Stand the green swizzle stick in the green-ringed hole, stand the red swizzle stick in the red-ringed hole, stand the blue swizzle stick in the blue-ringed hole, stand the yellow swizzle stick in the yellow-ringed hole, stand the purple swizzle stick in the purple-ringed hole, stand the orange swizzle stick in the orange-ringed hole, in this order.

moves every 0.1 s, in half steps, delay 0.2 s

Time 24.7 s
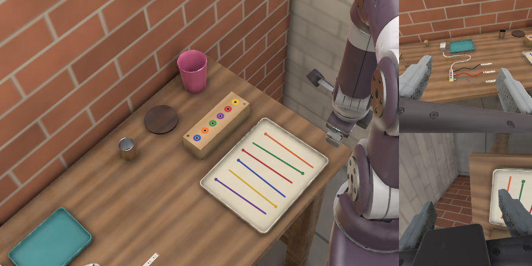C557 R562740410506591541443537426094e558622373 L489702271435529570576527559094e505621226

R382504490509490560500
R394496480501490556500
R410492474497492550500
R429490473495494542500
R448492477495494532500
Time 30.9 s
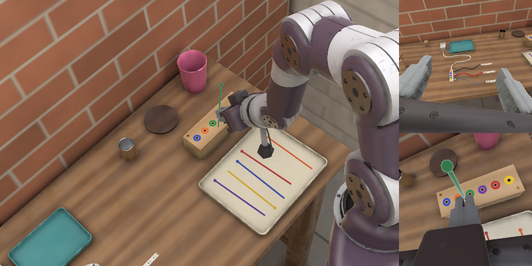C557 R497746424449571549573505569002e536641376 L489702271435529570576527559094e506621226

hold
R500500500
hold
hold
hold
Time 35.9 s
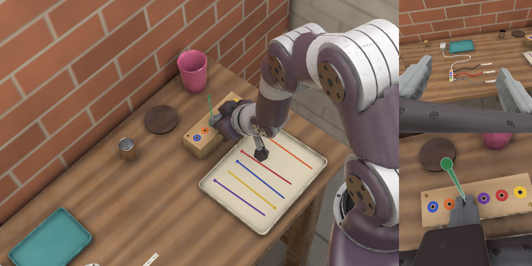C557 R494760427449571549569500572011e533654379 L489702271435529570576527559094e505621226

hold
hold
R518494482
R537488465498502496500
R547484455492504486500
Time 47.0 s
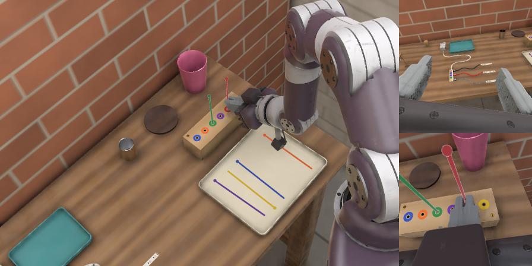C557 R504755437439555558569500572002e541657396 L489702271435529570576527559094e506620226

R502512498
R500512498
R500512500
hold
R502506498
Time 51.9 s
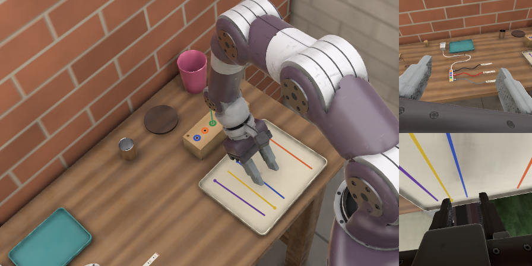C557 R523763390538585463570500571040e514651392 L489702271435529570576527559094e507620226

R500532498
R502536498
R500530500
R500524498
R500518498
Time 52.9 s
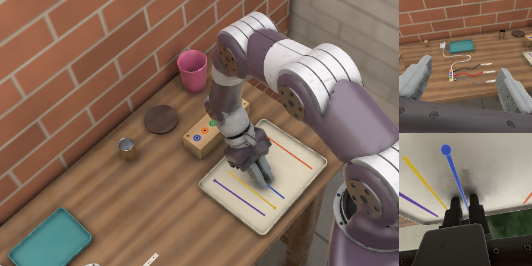C557 R523772390538585463570500571014e514660392 L489702271435529570576527559094e508620226

hold
hold
hold
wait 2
R500482500502500504500
R496460502506502510500
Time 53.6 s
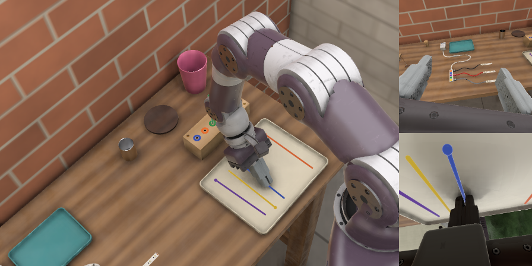C557 R523772390538585463570500571002e514660393 L489702271435529570576527559094e508620226

R490448508512502518500
R486450508515502526500
R482456510519502528500
R480462510523500526500
R478468512528500525500
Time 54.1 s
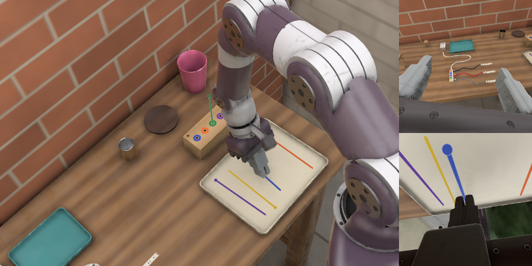C557 R520760392521594473571504570002e518641391 L489702271435529570576527559094e508620226

R476472514530500525500
R476476516530498523500
R476478516530498521500
R474480515530500521500
R474482515532500523500
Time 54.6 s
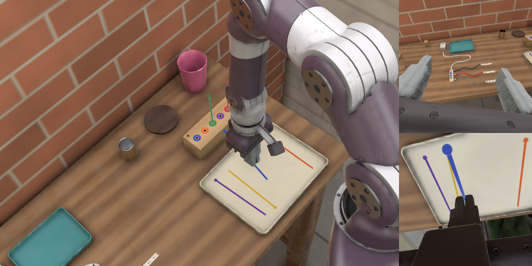C557 R514753396501600499570500572002e520628386 L489702271435529570576527559094e508620227

R472484515532500523500
R472486517530500525500
R472488517528500525500
R470490519527500527500
R468492519527500527500
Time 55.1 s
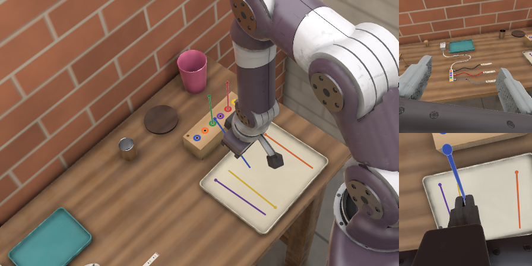C557 R507749400482596524570496571002e520626382 L489702271435529570576527559094e508620227

R468492521525500529500
R468494521525498529500
R466496523525498529500
R463498527525496531500
R463500529523496530500
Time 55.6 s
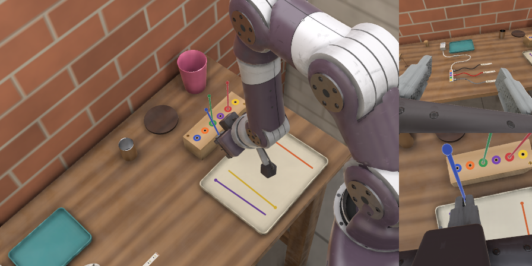C557 R498746406460580545571496570002e520631381 L489702271435529570576527559094e508620226

R459504533523496530500
R457506535523496528500
R461508529516496520500
R472510523508498510500
R484508514
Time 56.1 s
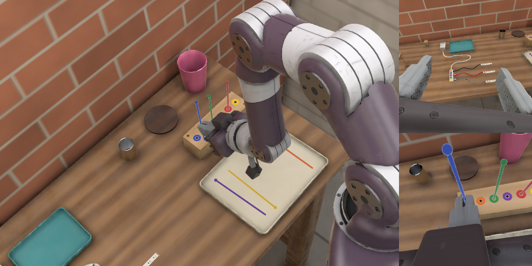C557 R488746414441557557569499572002e519645384 L489702271435529570576527559094e508620226

hold
hold
hold
R502504500
R500508500
R500510500
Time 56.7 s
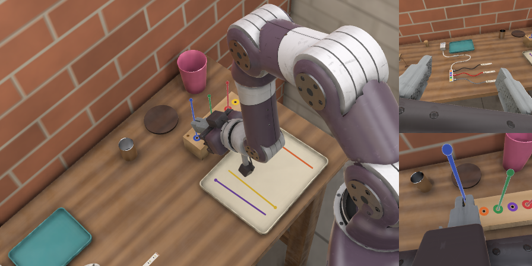C557 R484747417439554558569500573002e519648384 L489702271435529570576527559094e508620226

R500508498
R502508498
R502510498
R502512500
R500512500
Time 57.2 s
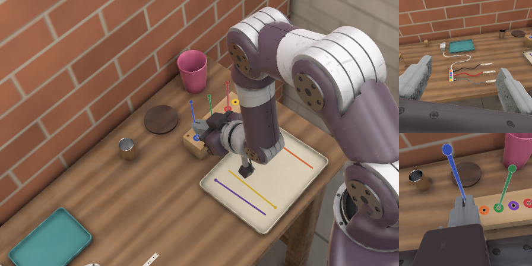C557 R484749417439554558569500573002e518651385 L489702271435529570576527559094e508620226

R500512498
R502512498
R502512498
R502512500
R500514498
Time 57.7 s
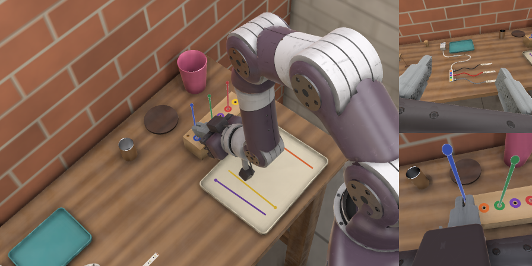C557 R484752417439554558569500573002e518654385 L489702271435529570576527559094e508620226

R500514498
R500512500
R502512500
R502512498
R502512498
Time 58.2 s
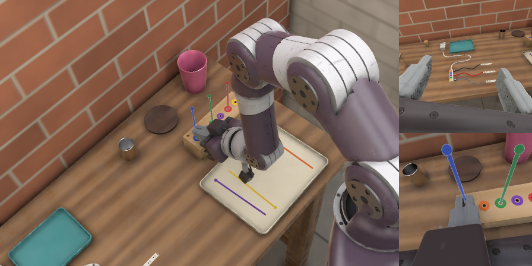C557 R484755417439554558569500573002e518656385 L489702271435529570576527559094e508620226

R500512500
R502512500
R502512498
R500508498
R500506498
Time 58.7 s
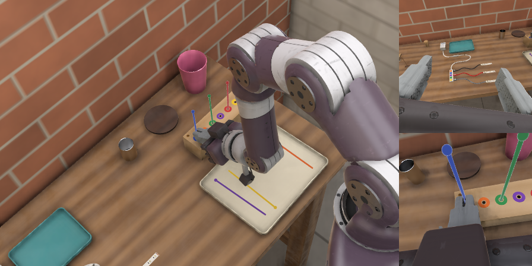C557 R484758417439554558569500573002e518660385 L489702271435529570576527559094e508620226

hold
hold
R502504500500500500515
R502504500500500500512
hold
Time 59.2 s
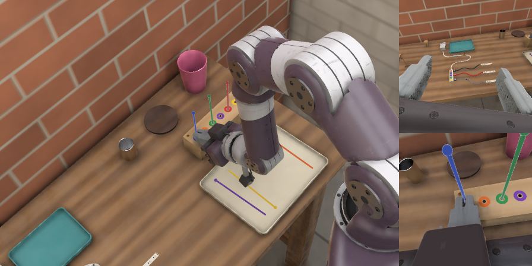C557 R484759417439554558569500573003e518660385 L489702271435529570576527559094e508620226

hold
hold
R500500498
hold
hold
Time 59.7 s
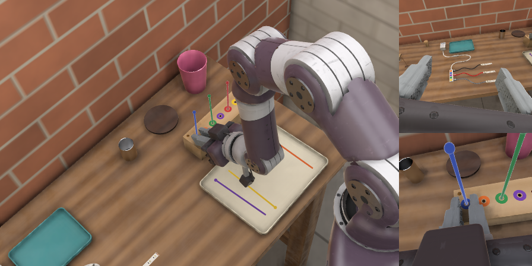C557 R484759417439554558569500573014e518661385 L489702271435529570576527559094e508620226

hold
R518494482498502502500
R537486463494504506500
R545484451478520520500
R543484449457536535526
R537488453449544541500
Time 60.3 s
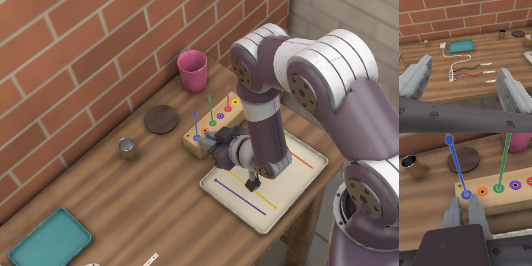C557 R489757412439554558571505570014e519659385 L489702271435529570576527559094e508620226

R531490459447548543500
R525492464445550543500
R523494468447550543500
R521496472449550543500
R518496476449550543500
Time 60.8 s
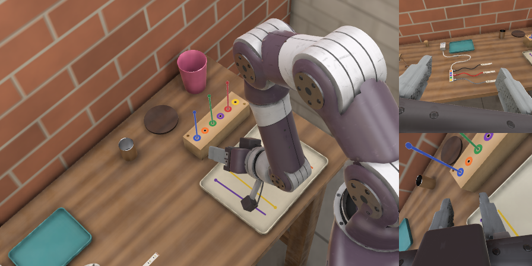C557 R498753400442560556578561516040e520654383 L489702271435529570576527559094e508620226

R516498478449550541500
R516498480449552541500
R516500484451552541500
R516502486451552539500
R516504488451554539500
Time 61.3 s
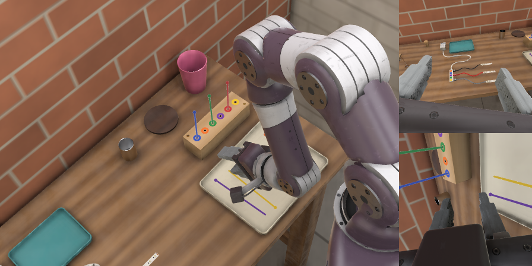C557 R502752395445564554547577457040e521653383 L489702271435529570576527559094e508620226

R516506488451556539500
R518508490451556539500
R518512492453556539500
R518516494453558539500
R516522494453558537500
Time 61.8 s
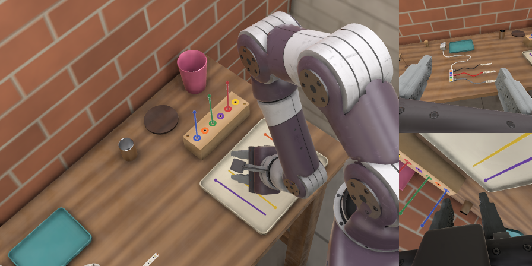C557 R507753392448568551489555417040e522652384 L489702271435529570576527559094e508620226

R516528496453558537500
R516534498457556535500
R514536498467542525500
R508532498482524514500
R502518498492512506500
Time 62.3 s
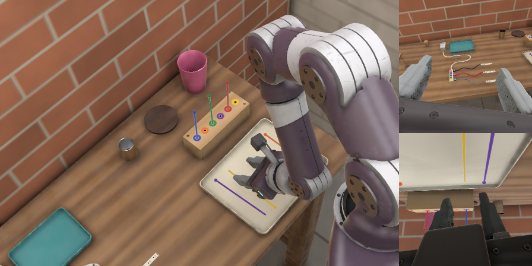C557 R511760391450572549436507424040e526657387 L489702271435529570576527559094e508620226

R500506498
hold
R502502500
R502504500500500500474
R500518500
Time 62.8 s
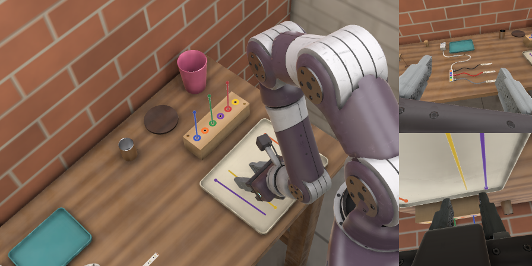C557 R511763391451572549430500429040e526660387 L489702271435529570576527559094e508620226

R500530498
R500534498
R500532498
R500524498
R500516498
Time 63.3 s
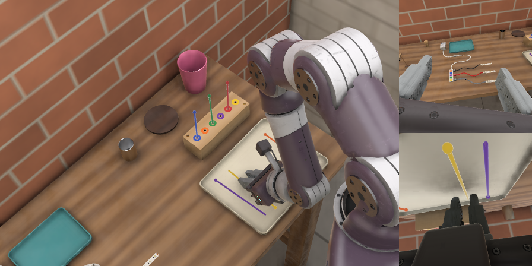C557 R511769391451572549430500429014e526665387 L489702271435529570576527559094e508620226

R502508500
R502506500
hold
R500502498
R500502498500500500486
